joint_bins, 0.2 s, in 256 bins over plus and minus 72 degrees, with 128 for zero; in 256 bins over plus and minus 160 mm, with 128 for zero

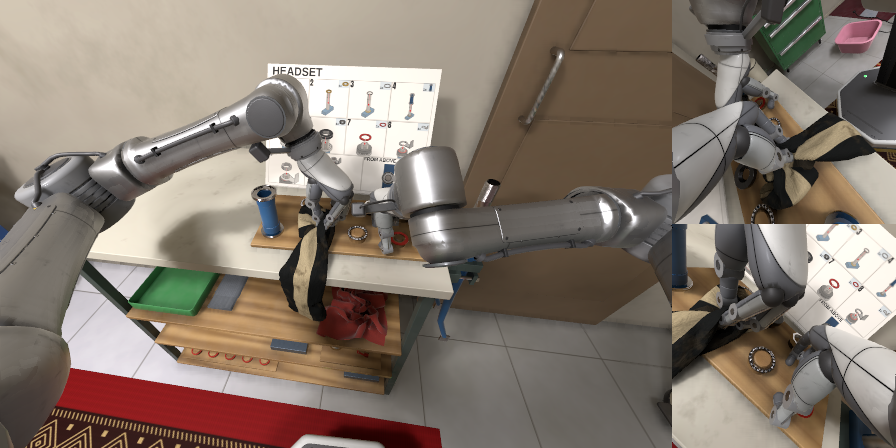R joints 75 49 -69 140 49 -95 94, 525 -48 13, 1 1 -100, 98 17 1, 29, tips 15 20 122, 16 83 124, 7 47 80, -11 44 71. L joints 72 48 -47 119 102 -86 -15, 522 70 43, 2 21 -98, 17 96 21, 0, tips 18 -48 133, 28 -57 137, 6 -54 136, -11 -52 132. Torso joints 483. Base. Head 5 42. Camera 136 7 392, 74 7 -67, 9 -100 0

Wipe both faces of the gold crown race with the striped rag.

128 128 128 128 128 128 128 70 128 128 128 128 128 128 128 128 128 128 128 128 127 130 129 128 129 127 126 1 128 128 128 128 128 128 128 128 128 128 128 128 128 128 128 128 128 128
